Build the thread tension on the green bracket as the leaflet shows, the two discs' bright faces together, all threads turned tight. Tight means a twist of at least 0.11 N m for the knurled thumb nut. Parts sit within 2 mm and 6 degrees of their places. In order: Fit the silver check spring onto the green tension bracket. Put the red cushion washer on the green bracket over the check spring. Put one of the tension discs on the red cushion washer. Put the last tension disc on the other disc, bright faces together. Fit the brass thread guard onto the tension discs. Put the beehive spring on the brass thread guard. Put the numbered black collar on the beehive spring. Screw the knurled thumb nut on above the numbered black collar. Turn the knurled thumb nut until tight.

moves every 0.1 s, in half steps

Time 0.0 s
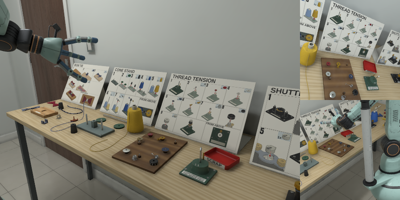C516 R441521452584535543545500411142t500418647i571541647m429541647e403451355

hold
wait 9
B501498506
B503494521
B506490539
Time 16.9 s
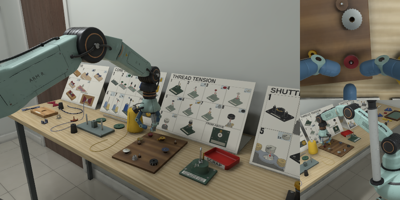C516 R498604482501600500471500596030t500477632i520511632m480512633e450508418

R502500500
hold
R500508500
R498522500
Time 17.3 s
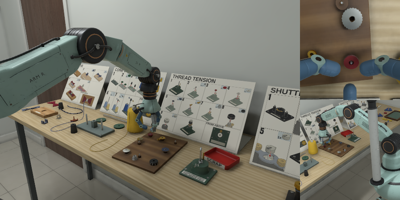C516 R499605482501600500470500596030t500477632i520511632m480512633e450508418

R498532500
R500534500
R500528500
R500520500
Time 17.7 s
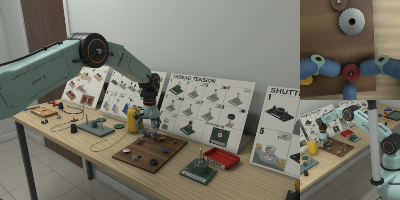C516 R498611482501600500470500596030t500477632i520511632m480512633e451511419

R500512500t500504500i496498500m504498500
R500504500
Rt500504500i496498500m504498500
R500500500t500503500i496498500m504497500
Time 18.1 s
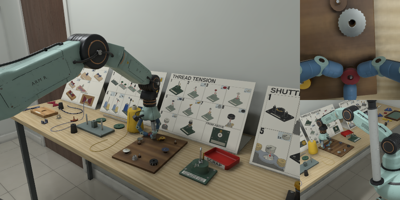C516 R498612482501600500470500596022t500481632i516509633m483510633e451512419

Rt500498500i498499500m502499500
Rt500500499i498499498m503498498
Rt500502498i496498496m504498496
Ri496498497
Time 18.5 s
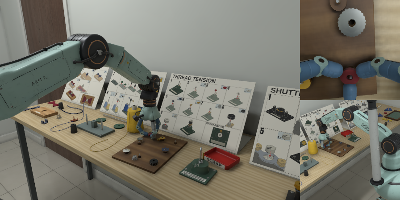C516 R498612482501600500470500596020t500481632i515509632m485509632e451512419

Rt500503499i496498498m504498498
R500500500
hold
hold
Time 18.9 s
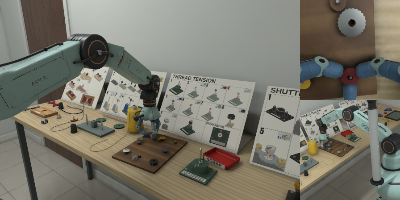C516 R498612482501600500470500596020t500482632i515509632m485509632e451512419

R500492500
R500482500
R500466498
R503452495
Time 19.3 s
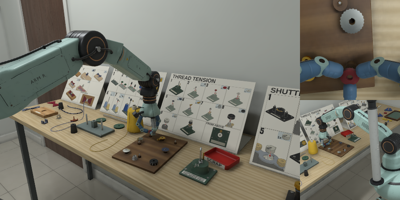C516 R498607482501600500470500596020t500482632i515509632m485509632e451510418

R517438475500504502500
R533434451500508502500
R550448424500514500500
R559468406500518500500
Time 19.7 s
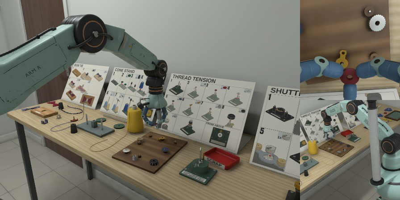C516 R505596472500600500476500597020t500482632i515509632m485509632e452500411

R565476397500522500500
R565480399500524500500
R565480397498524500500
R567480397498524501500
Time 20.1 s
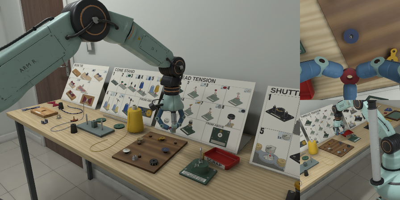C516 R521591447500600500495500600020t500482632i515509632m485509632e458492399

R567482399500524502500
R565484399500522500500
R562490400498518500500
R561496404498512500500
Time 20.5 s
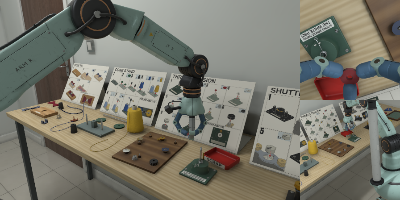C516 R533588427500600500509500600020t500482632i515509632m485509632e464491389

R547502427498506500500
R533502451
R517500475
hold
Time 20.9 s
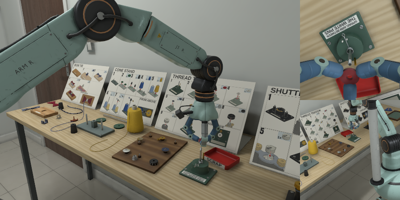C516 R541588416500600500512500599020t500482632i515509632m485509632e468492384

hold
hold
R498514500500502498500
R498526500
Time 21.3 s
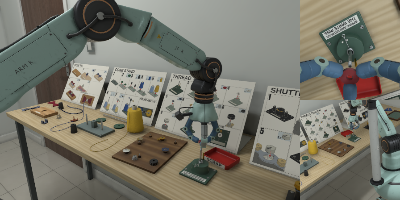C516 R541590416500600500513500599020t500482632i515509632m485509632e467492384

R498524500500502500500
R500518500
R500514500
R500512500
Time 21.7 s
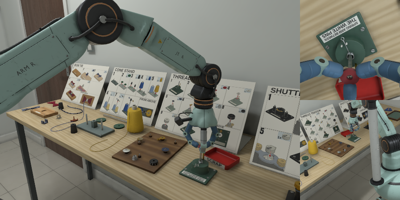C516 R541594416500600500513500599020t500482632i515509632m485509632e468494385

R500510500
R500514500t500503498i496499499
R500522500
R500528500
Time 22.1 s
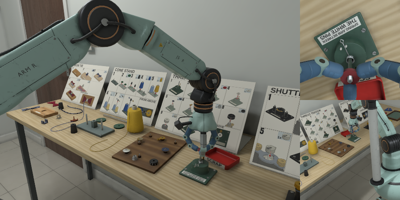C516 R541597416500600500513500599019t500482631i515509633m485509632e469495385

R500530500
R500532500
R500530502
R500530502
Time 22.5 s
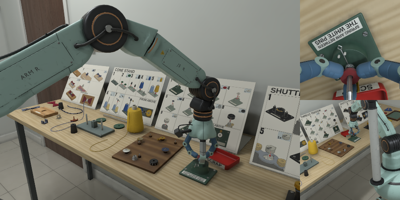C516 R541604416500600500513500599019t500482631i515509633m485509632e471499386

R502520500
R500510500
R500504500
hold
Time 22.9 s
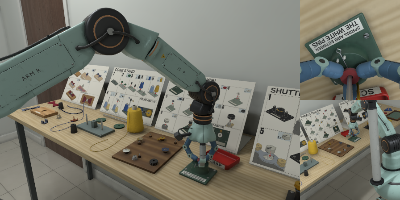C516 R541606416500600500513500599019t500482631i515509633m485509632e472500386

hold
Rt500502499i497498498m503499499
Rt500501500i499499500m501500500
Rt500499500i501501500m499500500
Rt500497500i503502500m497501500
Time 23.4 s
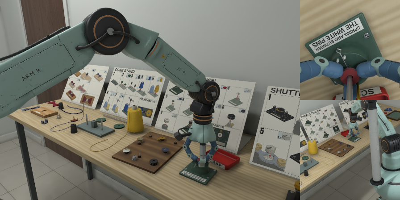C516 R541606416500600500513500599020t500482632i515509633m485509633e472500386

Rt500496500i503502500m497502500
hold
Rt500499500i502501500m498501500
Rm498501500
Rt500495501i505503500m495503500
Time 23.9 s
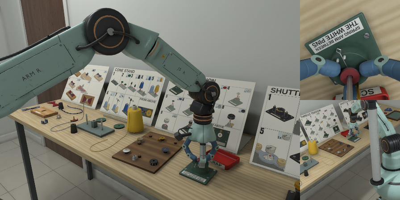C516 R541606416500600500513500599028t500478632i519511633m481511633e472500386

R500496500i505503500m495503500
R500492500i504502500
R500488500t500498500
R500488500502504500500
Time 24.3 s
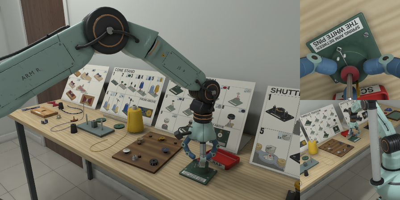C516 R541605416500600500513500599039t500473633i524514633m476514633e471499386

R499490498504524499500
R497492495509546498500
R497496495512562495500
R495498495512572493500
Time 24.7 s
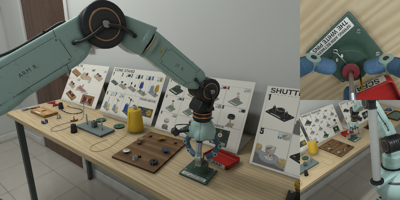C516 R540603415502600504536495593040t500472632i524514633m476514633e470496384

R493498496512576493500
R492498498511576490500
R494502500508568492500
R496504501504554493500
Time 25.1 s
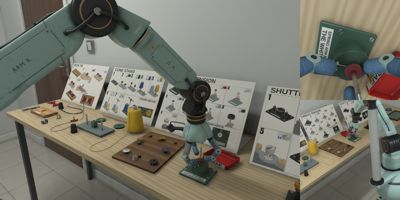C516 R539603415513599509583484554040t500472632i524514633m476514633e466490383

R498510501501536496500
R500514502500520500500
R500514500500508500500
R500512500
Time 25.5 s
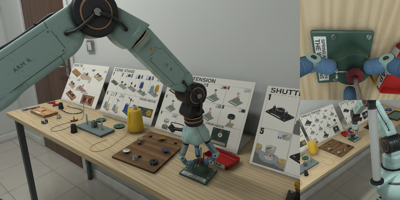C516 R539605415516598507591482538040t500472632i524514633m476514633e466490384

R500506500500500500500
R500502500
hold
hold
R500500500500490500500
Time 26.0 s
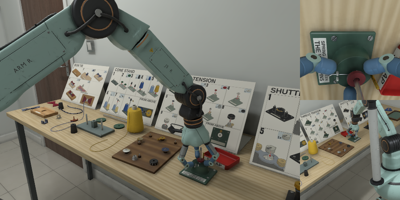C516 R539607415516598507591482538040t500472632i524514633m476514633e466491384

R500500498500482500500
R500500498500482500500
R500498498500484500500
R500500500500488500500
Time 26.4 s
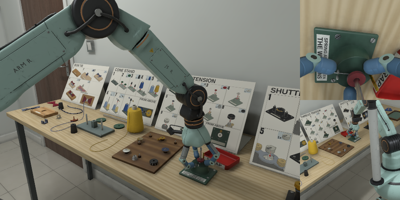C516 R539606415515598509585482549040t500472632i524514633m476514633e467491384

R500500500500492500500
hold
hold
hold
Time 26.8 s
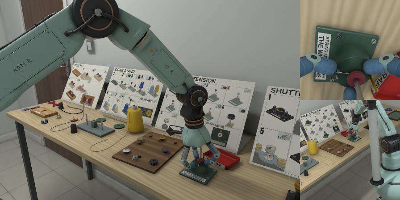C516 R539606415515598509583482552040t500472632i524514633m476514633e467491383

R500500500500494502500
R499500498500490502500
R499500498500490500500
R500500500500490500500
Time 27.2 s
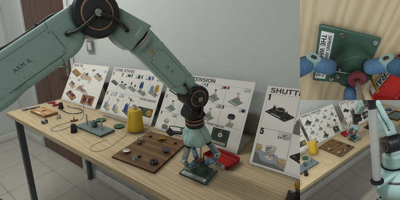C516 R539606414514599510580483558040t500472632i524514633m476514633e467491383

hold
hold
hold
hold
R500476500t500503500i498498499m502499499
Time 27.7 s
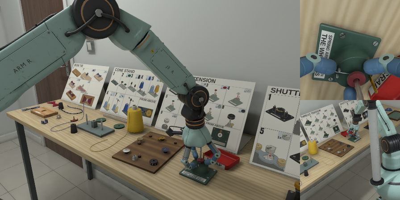C516 R539606414514599510579483559040t500472632i524514633m476514633e467491383

R500450500t500505499i495497498m505497498
R500422500t500502499i498499499m502499499
R498408501t500499501i500500501m500500501
R483420508500500502500t500498501i502501501
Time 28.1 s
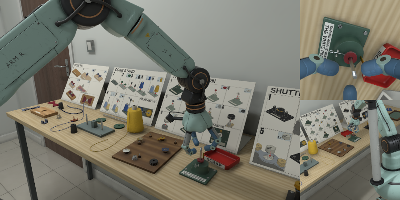C516 R539591415514599510579483559033t500475632i521512632m479512632e462483381

R466442518499500504500
R438464532497500505500
R413482544495500505500
R401492549497502505500
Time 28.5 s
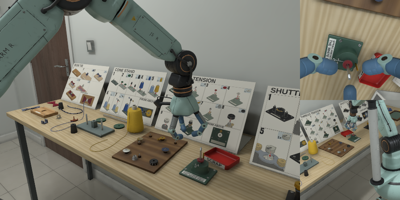C516 R526582421511599508579486559036t500474633i523513633m478513633e453476382

R401496549496502507500
R403500550496502507500
R402500552496500507500
R400500551496500507500
